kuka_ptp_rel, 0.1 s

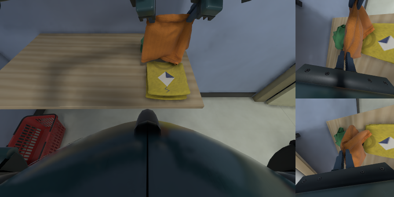R joints 123 42 -108 101 -94 61 -31, 570 -151 1017, 62 17 -77, -78 0 -63, 7. L joints 109 17 -90 89 75 -74 -18, 568 -15 1016, 61 -19 -77, -78 1 -62, 6. Torso joints 266. Base. Head 0 55. Camera 101 0 1183, 57 0 -82, 0 -100 0

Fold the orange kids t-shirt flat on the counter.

R: PTP_REL {A1 -0.43, A2 -0.75, A3 0.17, A4 -1.52, A5 -0.33, A6 -0.49, A7 -0.64}
R: GRIP(6.1)
L: PTP_REL {A1 -0.03, A2 -0.43, A3 0.03, A4 -1.35, A5 -0.39, A6 0.46, A7 -0.92}
L: GRIP(5.6)
